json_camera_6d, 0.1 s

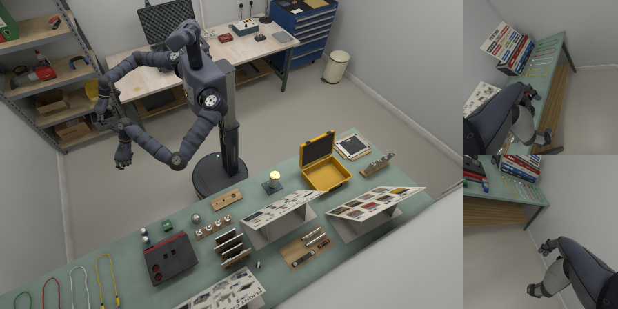R -752 -218 1426, 2 57 82, -44 74 -50, 71, tips 15 4 125, 23 89 126, 7 90 126, -10 40 66, -21 39 59. L -560 43 1239, 3 55 84, 32 -80 51, 44, tips 15 -7 120, 15 -87 121, 6 -43 74, -10 -40 66, -21 -40 59. Base. Camera 2153, -3 -57 -82
{"right": {"position": [-0.752, -0.218, 1.426], "rotation": [0.897, 0.349, -0.270, -0.441, 0.744, -0.503], "gripper": 0.071, "thumb": [0.015, 0.004, 0.125], "index": [0.023, 0.089, 0.126], "middle": [0.007, 0.090, 0.126], "ring": [-0.010, 0.040, 0.066], "little": [-0.021, 0.039, 0.059]}, "left": {"position": [-0.560, 0.043, 1.239], "rotation": [-0.946, -0.258, 0.198, 0.324, -0.797, 0.510], "gripper": 0.044, "thumb": [0.015, -0.007, 0.120], "index": [0.015, -0.087, 0.121], "middle": [0.006, -0.043, 0.074], "ring": [-0.010, -0.040, 0.066], "little": [-0.021, -0.040, 0.059]}, "base": [0.000, 0.000, 0.000]}

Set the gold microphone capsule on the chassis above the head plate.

{"right": {"position": [-0.752, -0.218, 1.426], "rotation": [0.897, 0.350, -0.269, -0.441, 0.743, -0.503], "gripper": 0.071, "thumb": [0.015, 0.004, 0.125], "index": [0.023, 0.089, 0.126], "middle": [0.007, 0.090, 0.126], "ring": [-0.010, 0.040, 0.066], "little": [-0.021, 0.039, 0.059]}, "left": {"position": [-0.559, 0.043, 1.239], "rotation": [-0.946, -0.258, 0.198, 0.324, -0.797, 0.510], "gripper": 0.044, "thumb": [0.015, -0.006, 0.120], "index": [0.015, -0.087, 0.121], "middle": [0.006, -0.044, 0.074], "ring": [-0.010, -0.040, 0.066], "little": [-0.021, -0.040, 0.060]}, "base": [0.063, 0.002, 0.063]}
